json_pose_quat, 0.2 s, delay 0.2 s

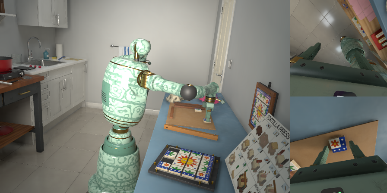R 466 -433 33, -1 0 -100, -59 -81 1, 66. L 320 340 166, 0 0 -100, 0 -100 0, 110. Base. Camera -612 -1573 569, 44 86 -26, 90 -44 7
{"right": {"position": [0.466, -0.433, 0.033], "rotation": [0.002, 0.951, -0.309, -0.003], "gripper": 0.066}, "left": {"position": [0.320, 0.340, 0.166], "rotation": [0.000, -1.000, -0.001, -0.001], "gripper": 0.110}, "base": [0.000, 0.000, 0.000]}

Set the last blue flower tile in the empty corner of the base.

{"right": {"position": [0.466, -0.433, 0.028]}}
